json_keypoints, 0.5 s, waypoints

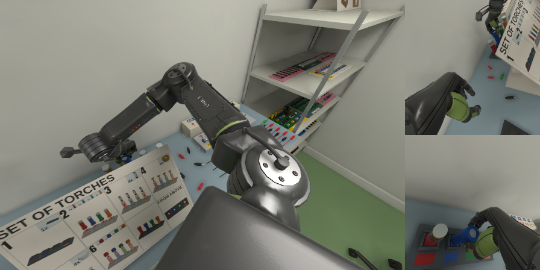R 523 -221 124, -1 0 -100, 63 -77 0, 29, tips 15 25 124, 24 70 125, 6 68 125, -9 40 61, -21 40 55. L 557 195 232, 0 0 -100, -50 87 0, 13, tips 15 -27 124, 15 -66 125, 7 -44 74, -10 -40 66, -21 -39 60. Base. Head -59 44. Camera 66 -70 623, 37 -62 -70, -86 -51 0
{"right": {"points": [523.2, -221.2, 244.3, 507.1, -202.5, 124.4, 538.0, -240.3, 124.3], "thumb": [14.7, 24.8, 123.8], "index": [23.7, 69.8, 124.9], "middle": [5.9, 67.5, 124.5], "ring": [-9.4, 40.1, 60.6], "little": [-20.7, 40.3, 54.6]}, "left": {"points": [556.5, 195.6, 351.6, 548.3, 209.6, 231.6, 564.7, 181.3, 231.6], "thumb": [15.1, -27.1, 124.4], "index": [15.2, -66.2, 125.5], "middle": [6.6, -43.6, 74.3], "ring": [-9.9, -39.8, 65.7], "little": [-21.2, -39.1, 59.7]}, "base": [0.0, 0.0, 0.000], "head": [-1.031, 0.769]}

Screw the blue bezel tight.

{"right": {"points": [522.4, -219.6, 243.5, 526.5, -203.8, 123.4, 516.7, -237.2, 123.7], "thumb": [16.4, 31.4, 122.6], "index": [23.1, 65.3, 124.3], "middle": [5.8, 64.5, 123.6], "ring": [-10.2, 41.4, 56.9], "little": [-21.1, 41.2, 51.5]}, "left": {"points": [556.8, 196.0, 351.4, 548.6, 209.8, 231.4, 564.9, 181.7, 231.4], "thumb": [15.5, -27.3, 124.4], "index": [14.7, -65.7, 125.3], "middle": [6.5, -43.7, 74.3], "ring": [-10.0, -39.9, 65.7], "little": [-20.9, -39.0, 59.7]}, "head": [-1.029, 0.769]}
